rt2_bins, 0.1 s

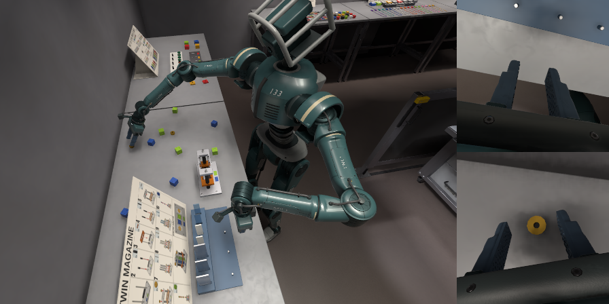R 655 -460 53, 57 1 -82, 4 -100 1, 56. L 420 303 147, 0 0 -100, -34 -94 0, 32. Base. Camera 626 581 919, -34 -58 -74, -86 51 -1

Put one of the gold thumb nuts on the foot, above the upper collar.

0 128 128 120 128 127 135 145 128 128 128 128 128 128 180 128 128 128
